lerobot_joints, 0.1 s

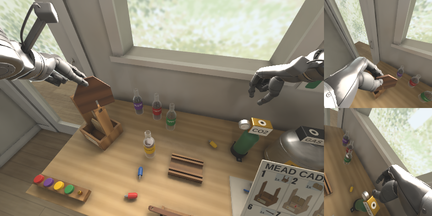R joints 90 86 -66 126 86 -78 31, 372 -340 361, 0 0 -100, 99 17 0, 11, tips 15 29 124, 15 65 126, 6 44 74, -10 40 66, -22 39 60. L joints 91 59 -62 129 65 -95 109, 438 202 412, 29 -41 -86, -81 -58 1, 1, tips 15 -38 124, 24 -52 126, 6 -54 125, -10 -43 56, -22 -42 51. Torso joints 382. Base. Head -5 46. Camera 71 -8 655, 69 -6 -72, -9 -100 0
{"right_j1.pos": 90.0, "right_j2.pos": 86.5, "right_j3.pos": -65.6, "right_j4.pos": 126.3, "right_j5.pos": 85.5, "right_j6.pos": -77.5, "right_j7.pos": 31.2, "right_grip.pos": 11, "right_thumb_x.pos": 14.8, "right_thumb_y.pos": 28.8, "right_thumb_z.pos": 124.0, "right_index_x.pos": 15.3, "right_index_y.pos": 65.2, "right_index_z.pos": 125.5, "right_middle_x.pos": 6.5, "right_middle_y.pos": 43.5, "right_middle_z.pos": 74.0, "right_ring_x.pos": -9.8, "right_ring_y.pos": 40.5, "right_ring_z.pos": 65.9, "right_little_x.pos": -21.6, "right_little_y.pos": 38.9, "right_little_z.pos": 59.6, "left_j1.pos": 91.3, "left_j2.pos": 59.1, "left_j3.pos": -62.3, "left_j4.pos": 129.1, "left_j5.pos": 65.1, "left_j6.pos": -94.8, "left_j7.pos": 109.1, "left_grip.pos": 1, "left_thumb_x.pos": 14.6, "left_thumb_y.pos": -37.9, "left_thumb_z.pos": 124.4, "left_index_x.pos": 24.4, "left_index_y.pos": -52.5, "left_index_z.pos": 126.1, "left_middle_x.pos": 5.9, "left_middle_y.pos": -54.4, "left_middle_z.pos": 125.1, "left_ring_x.pos": -10.0, "left_ring_y.pos": -42.7, "left_ring_z.pos": 56.0, "left_little_x.pos": -21.7, "left_little_y.pos": -41.5, "left_little_z.pos": 50.7, "t1.pos": 381.8, "forward.pos": 0.0, "left.pos": 0.0, "turn_left.pos": 0.0, "pan.pos": -5.1, "tilt.pos": 45.9}

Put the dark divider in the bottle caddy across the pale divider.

{"right_j1.pos": 89.9, "right_j2.pos": 86.5, "right_j3.pos": -65.7, "right_j4.pos": 126.3, "right_j5.pos": 85.4, "right_j6.pos": -77.4, "right_j7.pos": 31.2, "right_grip.pos": 11, "right_thumb_x.pos": 14.9, "right_thumb_y.pos": 29.4, "right_thumb_z.pos": 124.0, "right_index_x.pos": 15.1, "right_index_y.pos": 64.9, "right_index_z.pos": 125.5, "right_middle_x.pos": 6.2, "right_middle_y.pos": 43.9, "right_middle_z.pos": 73.5, "right_ring_x.pos": -9.9, "right_ring_y.pos": 40.5, "right_ring_z.pos": 65.8, "right_little_x.pos": -21.4, "right_little_y.pos": 38.8, "right_little_z.pos": 59.7, "left_j1.pos": 90.1, "left_j2.pos": 63.7, "left_j3.pos": -62.6, "left_j4.pos": 126.2, "left_j5.pos": 62.0, "left_j6.pos": -96.2, "left_j7.pos": 109.6, "left_grip.pos": 0, "left_thumb_x.pos": 16.1, "left_thumb_y.pos": -49.0, "left_thumb_z.pos": 120.8, "left_index_x.pos": 22.2, "left_index_y.pos": -46.5, "left_index_z.pos": 123.5, "left_middle_x.pos": 5.9, "left_middle_y.pos": -50.4, "left_middle_z.pos": 123.2, "left_ring_x.pos": -10.2, "left_ring_y.pos": -43.0, "left_ring_z.pos": 55.7, "left_little_x.pos": -21.3, "left_little_y.pos": -41.5, "left_little_z.pos": 50.7, "t1.pos": 383.0, "forward.pos": 0.0, "left.pos": -0.1, "turn_left.pos": 0.0, "pan.pos": -5.1, "tilt.pos": 45.9}
